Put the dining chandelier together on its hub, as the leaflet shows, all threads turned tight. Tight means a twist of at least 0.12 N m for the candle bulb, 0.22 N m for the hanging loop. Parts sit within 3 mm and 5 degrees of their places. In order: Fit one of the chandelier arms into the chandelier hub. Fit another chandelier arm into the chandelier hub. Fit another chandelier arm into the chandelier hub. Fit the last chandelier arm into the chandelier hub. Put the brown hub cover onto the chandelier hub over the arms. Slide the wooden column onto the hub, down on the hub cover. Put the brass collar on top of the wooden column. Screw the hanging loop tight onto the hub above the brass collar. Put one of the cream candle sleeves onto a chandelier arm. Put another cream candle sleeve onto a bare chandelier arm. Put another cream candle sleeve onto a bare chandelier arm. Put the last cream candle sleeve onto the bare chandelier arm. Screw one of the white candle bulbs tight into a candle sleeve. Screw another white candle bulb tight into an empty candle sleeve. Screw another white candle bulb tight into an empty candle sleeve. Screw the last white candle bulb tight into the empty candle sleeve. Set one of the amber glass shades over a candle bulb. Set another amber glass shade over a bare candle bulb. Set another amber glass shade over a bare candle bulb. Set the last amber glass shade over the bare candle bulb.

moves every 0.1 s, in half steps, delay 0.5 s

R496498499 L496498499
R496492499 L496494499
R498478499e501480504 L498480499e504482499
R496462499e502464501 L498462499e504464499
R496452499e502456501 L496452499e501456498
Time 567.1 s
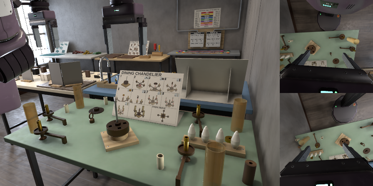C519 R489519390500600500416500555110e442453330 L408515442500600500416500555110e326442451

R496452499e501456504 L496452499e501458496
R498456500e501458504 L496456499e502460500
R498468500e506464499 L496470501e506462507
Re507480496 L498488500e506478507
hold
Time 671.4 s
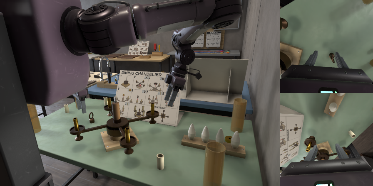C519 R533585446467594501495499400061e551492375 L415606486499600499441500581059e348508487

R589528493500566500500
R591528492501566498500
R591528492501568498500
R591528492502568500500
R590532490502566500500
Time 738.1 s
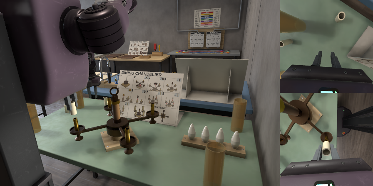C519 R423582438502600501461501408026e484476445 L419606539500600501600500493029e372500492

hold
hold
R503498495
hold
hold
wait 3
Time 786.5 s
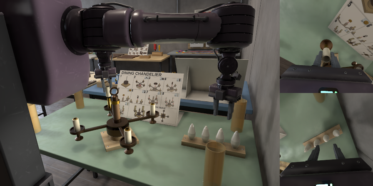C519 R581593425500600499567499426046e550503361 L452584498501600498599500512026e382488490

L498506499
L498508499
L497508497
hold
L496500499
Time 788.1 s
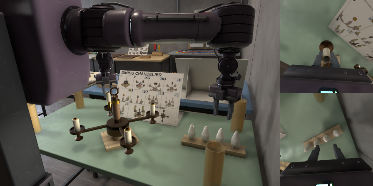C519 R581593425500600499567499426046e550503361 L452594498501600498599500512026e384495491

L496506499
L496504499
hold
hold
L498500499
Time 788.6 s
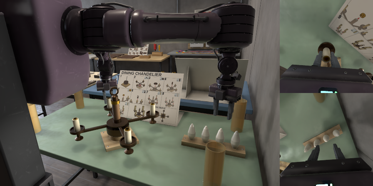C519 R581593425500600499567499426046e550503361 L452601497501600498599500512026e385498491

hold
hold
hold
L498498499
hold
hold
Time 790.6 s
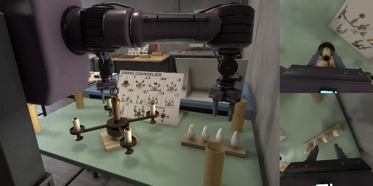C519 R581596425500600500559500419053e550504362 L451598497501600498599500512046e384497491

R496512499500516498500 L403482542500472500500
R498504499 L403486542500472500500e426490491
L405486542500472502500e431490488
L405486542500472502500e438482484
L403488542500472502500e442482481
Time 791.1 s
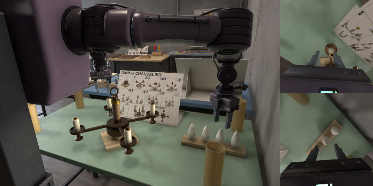C519 R581603425501600499530499405053e550506363 L436584505501600499596499527046e370490491

L403488542500472500500e443488479
L403488542500472500500
L404486544500472502500
L404488544500472502500
L405488542502472501500
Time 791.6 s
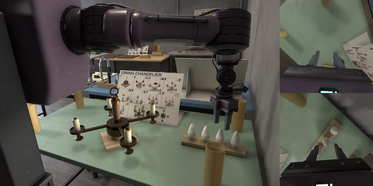C519 R581604425501600499529499404053e550506364 L413581515501600499587500550046e349486487

L411488538502476501500
L420488534500480500500e481498488
L433490529500484500500
L446492524500490502500
L464496513500494502500
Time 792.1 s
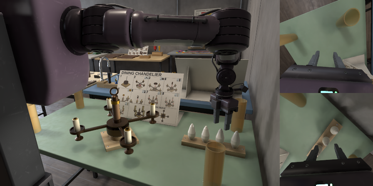C519 R581603425501600499529499404053e550506364 L388578528500600500570500571046e334487480

hold
L496498499
hold
hold
hold
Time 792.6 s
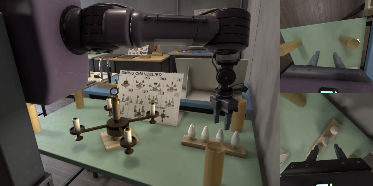C519 R581603425501600499529499404053e550506364 L371576535500600500560500580046e330487477

L500500498
L501500498
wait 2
R498500499502500500500
R498514499
R500532498
R500550500
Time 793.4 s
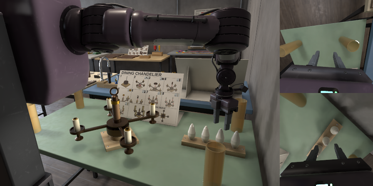C519 R581603425501600499529499404053e550506364 L371576535500600500560500580046e330487477

R498560500502500500500
R498558499
R500550498
R500538498
R498526499
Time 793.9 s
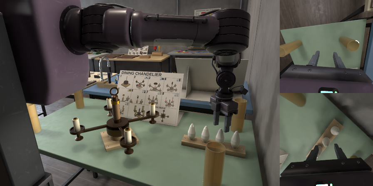C519 R581609425501600500529499404053e550508366 L371576535500600500560500580046e330487477

R498512499
hold
hold
R498498499500500500472
hold
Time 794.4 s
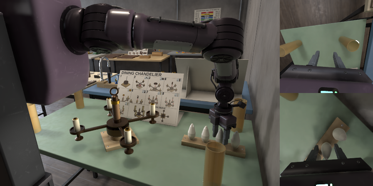C519 R581623425501600500529500404053e550512370 L371576535500600500560500580046e330487477

hold
R500498498
hold
hold
R498496499
R498486499
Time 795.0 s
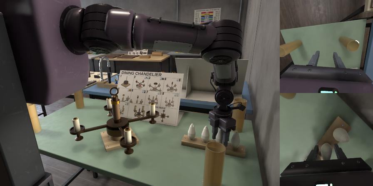C519 R581624425501600500529500404044e550512370 L371576535500600500560500580046e330487477

R500472498
R498456499
R498438500
R494420499500492500500
R488408503500482500500
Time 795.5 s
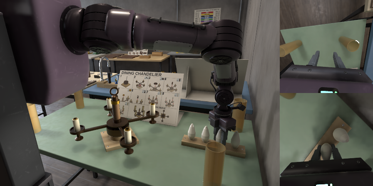C519 R581623425501600500529500404033e550512370 L371576535500600500560500580046e330487477

R470406513500468502500
R453412526499456502500
R433430537498446500500
R420450544500442500500
R411466547500440500500
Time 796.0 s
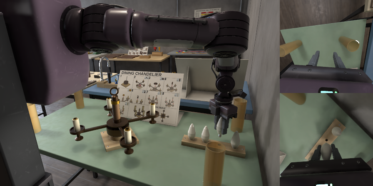C519 R580605425501600501535500406033e550506363 L371576535500600500560500580046e330487477

R407476550500438502500e506496542
R407482550500438502500e507494552
R407482550500438502500e504488559 Le505502503
R407484550500440500500e502480567 Le505502503
R407482550500440500500e498470575 Le505500503
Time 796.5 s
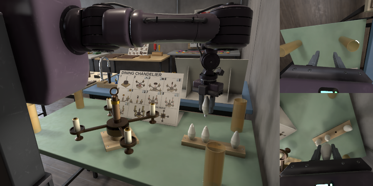C519 R559587437500600501580500440033e550504364 L371576535500600500560500580046e330487477

R407482550500438502500e491462580
R407482550500438502500e484452586
R407482550500440500500e477446590
R409482547500440500500e467442591
R409482549500438502500e462458588
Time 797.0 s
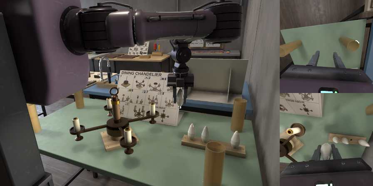C519 R536583450500600500599500488033e551499380 L371576535500600500560500580046e330487477

R409482549500438502500e456472587
R407484550500440502500
R409482549500440500500
R409482547500438500500
R409482547500438502500
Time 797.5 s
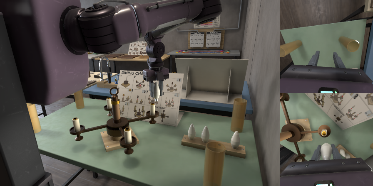C519 R511579464500600499589501546033e544485402 L371576536500600500560500580046e330487477

R409484549500440502500
R411482549500440500500
R411484549500438500500
R411488549500440500500e406484554
R413500546500444502500
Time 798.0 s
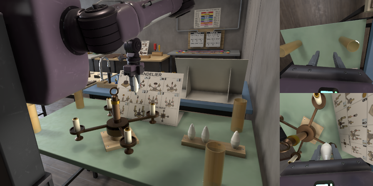C519 R486574478500600498548502588033e529480424 L371576536500600500560500580046e329487477

R420514542500450502500
R440534531502464500500
R464548519502476500500
R483540508502484501500
R498526500500492502500e490526511
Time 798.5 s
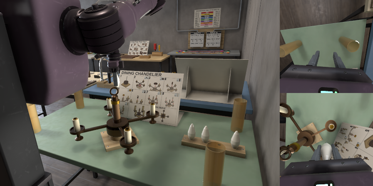C519 R461572492501600498493503600033e506477439 L371576536500600500560500580046e329487477

R501516496e496522507
R501512496
hold
hold
hold
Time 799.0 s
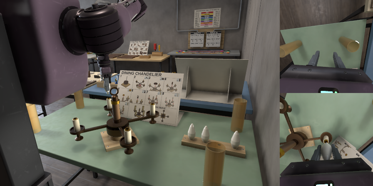C519 R451581498501600498471502596033e495483445 L371576536500600500560500580046e329487477

hold
hold
hold
R503500495
R505500495
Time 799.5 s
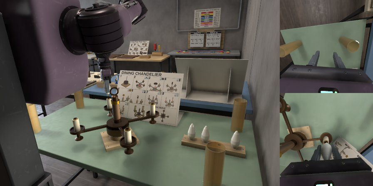C519 R451583498501600498471502596033e495484446 L371576536500600500560500580046e329487477

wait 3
R501500496
R501504496501500498500
R501508496
R499508496502500500500
R501508498
R501510498
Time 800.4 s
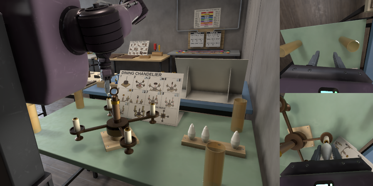C519 R452583498501600498471502596033e495484445 L371576536500600500560500580046e329487477

R501510496
R501508496
R501506498
hold
hold
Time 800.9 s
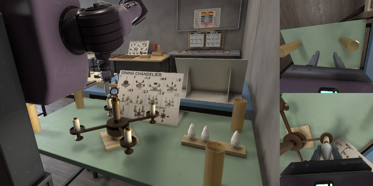C519 R452586498502600499471501596033e495486446 L371576536500600500560500580046e329487477

hold
R503502495503546497500
R503502495503592497500
R503502495503610497500
R503502495503612497500e500518502
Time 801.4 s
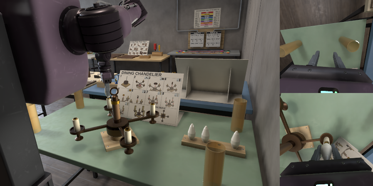C519 R451588498501600498471502596033e494486446 L371576536500600500560500580046e329487477

R503502495503612497500e493512504
R503500495501612498500e493510504
R503500495501612498500e490500502
R503500497501612498500e490502502
R503500495501610498500e492504502
